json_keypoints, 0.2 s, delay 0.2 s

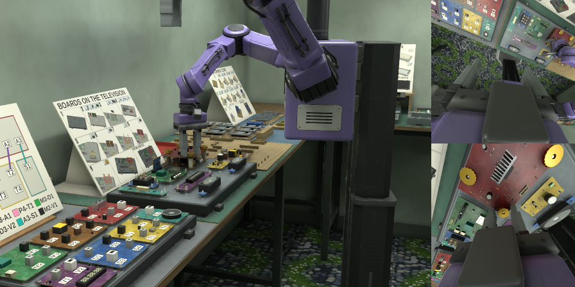R 417 -119 894, 0 0 -100, -82 -57 0, 33. L 407 196 1287, 0 0 -100, 0 -100 0, 94. Base. Camera 133 1513 1275, 12 -97 -21, -99 -13 1
{"right": {"points": [417.5, -118.6, 1013.8, 439.0, -103.9, 893.7, 395.2, -134.0, 894.0]}, "left": {"points": [407.1, 196.0, 1406.8, 407.1, 139.0, 1286.9, 407.1, 253.0, 1286.8]}, "base": [0.0, 0.0, 0.000]}

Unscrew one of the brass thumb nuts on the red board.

{"right": {"points": [417.0, -118.8, 1013.6, 425.5, -114.0, 893.5, 408.2, -124.4, 893.6]}, "left": {"points": [407.3, 195.8, 1406.9, 407.3, 138.7, 1286.9, 407.3, 252.7, 1286.8]}}
